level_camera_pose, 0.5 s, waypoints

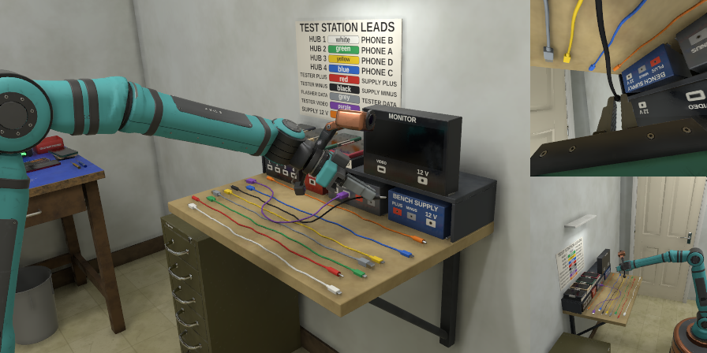R 199 416 1040, 82 55 -15, 17 1 98, 9. Camera 535, -2 33 94, 100 7 0
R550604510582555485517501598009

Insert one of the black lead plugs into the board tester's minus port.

R547600520581555521475500597000
